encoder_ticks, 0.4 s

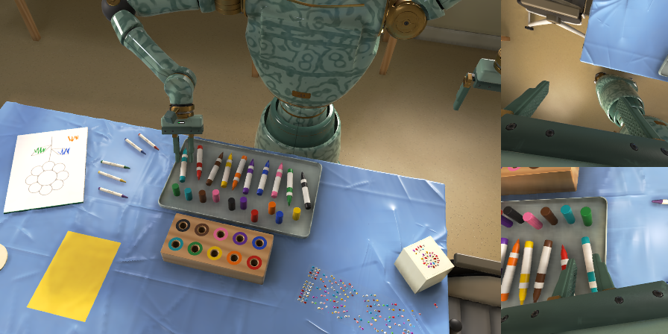R joints 90 75 -105 132 50 -59 79, 481 -282 48, 58 15 -80, 24 -97 -1, 26. L joints 26 135 -13 116 159 -91 37, 362 440 304, 0 0 -100, 0 -100 0, 110. Torso joints 228. Base. Camera 1195 73 1046, -58 -13 -80, -23 97 1
3066,2903,858,3548,2612,1381,2952,26,2349,3581,1901,3367,3856,1009,2470,110,228,0,0,2048

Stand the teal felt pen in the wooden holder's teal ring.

3019,2883,852,3519,2533,1403,2989,26,2350,3581,1901,3367,3856,1008,2470,110,228,0,0,2048
